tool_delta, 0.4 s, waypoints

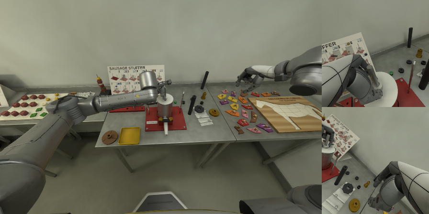R 400 325 444, -5 99 16, -30 -17 94, 17, tips 15 27 134, 17 74 135, 7 47 80, -11 44 71. L 25 457 531, 35 94 2, 4 0 -100, 13, tips 15 -30 134, 17 -69 135, 7 -48 67, -11 -47 60. Base. Head -3 46. Camera 637, 0 72 69, 100 0 0

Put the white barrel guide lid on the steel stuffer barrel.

R500500500500500500499t500500500i500499500m500500500r500500499 L498499506500500500487t501481495i503518494m500500500r500500500 B500500500
